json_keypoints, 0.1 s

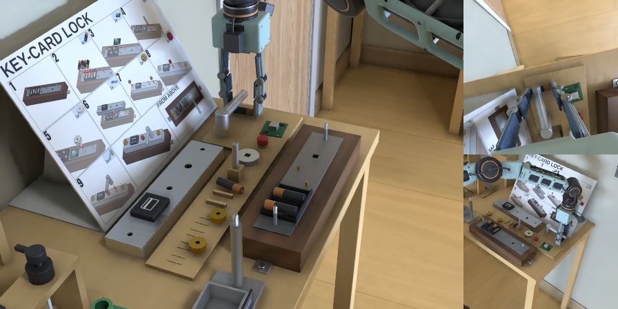R 515 -493 37, -1 0 -100, -99 16 1, 49. Base. Camera 282 591 668, 19 -80 -56, -98 -21 -3
{"arm": {"points": [515.9, -492.8, 157.0, 549.5, -498.2, 36.8, 481.0, -487.3, 37.1]}, "base": [0.0, 0.0, 0.000]}

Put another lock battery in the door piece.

{"arm": {"points": [515.5, -495.6, 157.9, 546.2, -500.6, 37.8, 483.3, -490.7, 38.1]}, "base": [0.0, 0.3, 0.000]}
